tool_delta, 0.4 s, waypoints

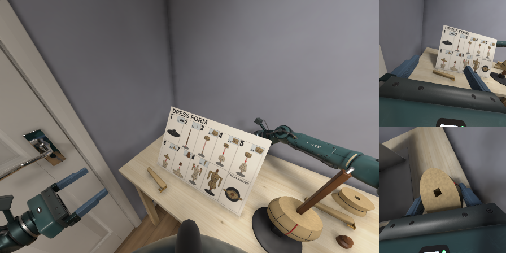R 264 490 502, -58 68 46, 65 4 76, 76. L -293 372 215, 57 4 82, 82 0 -57, 110. Base. Camera 559, 0 60 80, 100 0 0

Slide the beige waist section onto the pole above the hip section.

R492510456479492527496 L500500500 B500500500
